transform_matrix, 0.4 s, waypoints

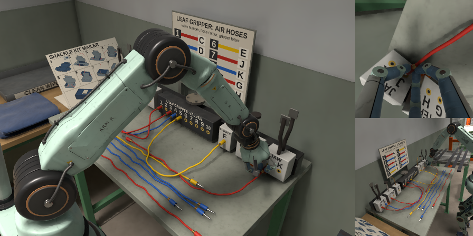R 600 -197 55, 43 -15 -89, -7 98 -21, 6, tips 0 -16 144, 9 5 143, -2 6 143. Base. Camera -135 -529 752, 59 60 -54, 71 -70 0
matrix: -0.898 -0.073 0.434 0.600 -0.154 0.976 -0.155 -0.197 -0.412 -0.206 -0.888 0.055; gripper: 0.006; thumb: 0.000 -0.016 0.144; index: 0.009 0.005 0.143; middle: -0.002 0.006 0.143
base: 0.000 0.000 0.000

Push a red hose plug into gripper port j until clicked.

matrix: -0.895 -0.057 0.442 0.620 -0.141 0.977 -0.159 -0.198 -0.423 -0.205 -0.883 0.054; gripper: 0.000; thumb: 0.000 -0.013 0.144; index: 0.005 0.003 0.142; middle: -0.001 0.001 0.142
base: 0.000 0.000 0.001
